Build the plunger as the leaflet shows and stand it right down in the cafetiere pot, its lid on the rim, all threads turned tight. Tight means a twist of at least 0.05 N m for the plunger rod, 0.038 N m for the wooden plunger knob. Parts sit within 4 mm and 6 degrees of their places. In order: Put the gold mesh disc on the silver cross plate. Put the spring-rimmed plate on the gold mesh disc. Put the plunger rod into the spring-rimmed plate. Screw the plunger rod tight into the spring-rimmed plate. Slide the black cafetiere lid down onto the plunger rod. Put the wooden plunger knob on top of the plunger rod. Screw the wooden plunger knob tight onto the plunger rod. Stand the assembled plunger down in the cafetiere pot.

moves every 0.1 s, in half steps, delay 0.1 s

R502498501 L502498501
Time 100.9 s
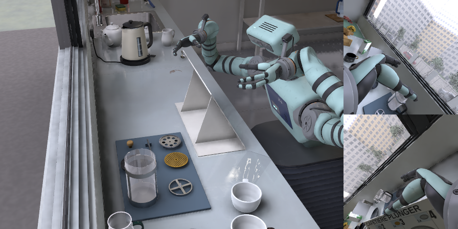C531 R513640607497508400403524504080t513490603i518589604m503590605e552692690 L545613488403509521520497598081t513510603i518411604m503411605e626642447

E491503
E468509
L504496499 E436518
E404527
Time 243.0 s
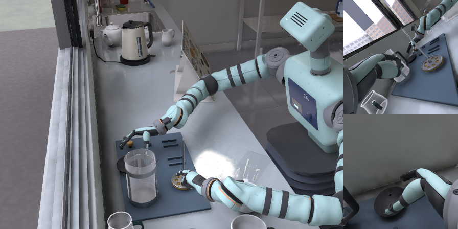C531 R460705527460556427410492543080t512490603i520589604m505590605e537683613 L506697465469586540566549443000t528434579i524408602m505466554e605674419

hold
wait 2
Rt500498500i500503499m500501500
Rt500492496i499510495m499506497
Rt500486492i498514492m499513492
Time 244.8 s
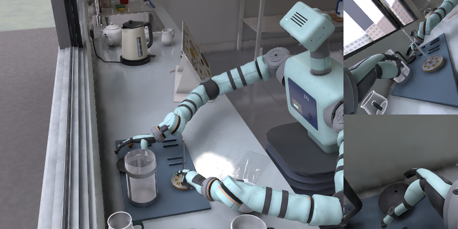C531 R457711521460556427410492543080t513474594i518601597m504603597e537685606 L506696465469586540566549443000t528434579i524408602m505466554e605673419

R500516498t500503502 L504496503
R502516502
R504510503t500501500m500499500
Rt500502501i500497502m500498501
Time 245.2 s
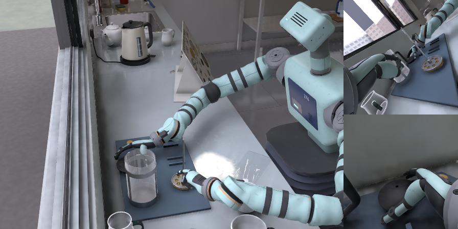C531 R457715520460556427410492543080t513477596i518600597m504601598e538687603 L506696466469586540566549443000t528434579i524408602m505466554e605673419

Rt500501501i500501500m499500500
R502496502t500503502i500499501m500499501
Rt499500500
Rt500505503i500493504m500494504
Rt500510506i500488507m500488506
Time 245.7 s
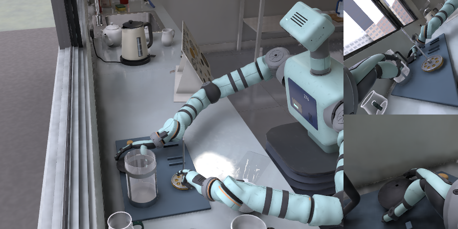C531 R457715520460556427410492543080t513479598i518599598m503600599e538687603 L506696465469586540566549443000t528434579i524408602m505466554e605673419

Rt500510506i500488506m500488505
Rt500508504i500488504m500488503
Rt500502500i500495502m500497502
Rt500508502i499495502m500496502
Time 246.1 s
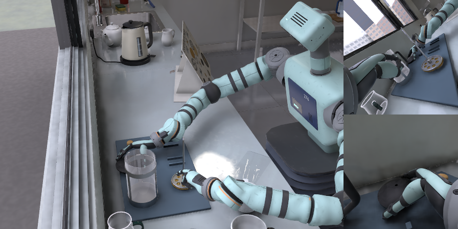C531 R457715520460556427410492543080t513483601i518590604m503591604e538687603 L506696465469586540566549443000t528434579i524408602m505466554e605673419

Rt500509502i499495502
Rt499509502i499494502m501495500
Rt499506502m501494501
R502498502500500498500t499505501i498494502m501493501
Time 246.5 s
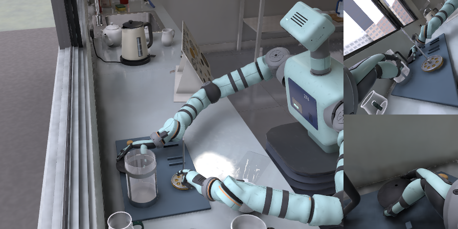C531 R457715520460556427410492543080t513488602i519588605m503592605e538687603 L506696465469586540566549443000t528434579i524408602m505466554e605674419

hold
hold
R502480502
R502460502e490478503
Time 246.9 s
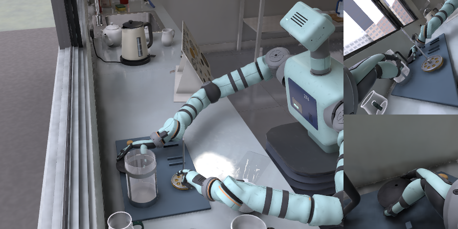C531 R457715520460556428410492543080t513488602i519588605m503591605e538687603 L506696465469586540566549443000t528434579i524408602m505466554e605674419

R506448503500498500500e489472511
R513444506498494500500e491474519
R527438510496486501500e493474535
R541434511496478501500e495468550
